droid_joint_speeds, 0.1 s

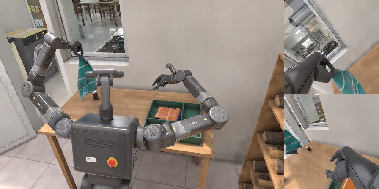R joints 117 66 -74 105 121 -56 40, 533 -162 971, -21 74 -64, 96 28 0, 17, tips 15 24 124, 15 70 125, 7 43 74, -10 40 66, -21 39 59. L joints 148 56 -69 88 89 -92 24, 534 306 1171, 33 -7 -94, -92 19 -34, 0, tips 15 -42 123, 17 -53 124, 7 -45 63, -10 -43 56, -22 -42 51. Torso joints 91. Base. Camera -551 -347 1605, 82 21 -53, 20 -98 -6

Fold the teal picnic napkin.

[-0.01, 0.00, 0.00, 0.00, 0.00, 0.00, 0.00, 0.82, 0.000, 0.000, 0.000, 0.000, 0.000, 0.000, 0.000, 0.000, 0.000, 0.000, 0.000, 0.000, 0.000, 0.000, 0.000, 0.04, -0.31, -0.05, 0.01, 0.00, -0.01, 0.28, 1.00, 0.000, 0.000, 0.000, 0.000, 0.000, 0.000, 0.000, 0.000, 0.000, 0.000, 0.000, 0.000, 0.000, 0.000, 0.000, 0.002, 0.000, 0.000, 0.00]
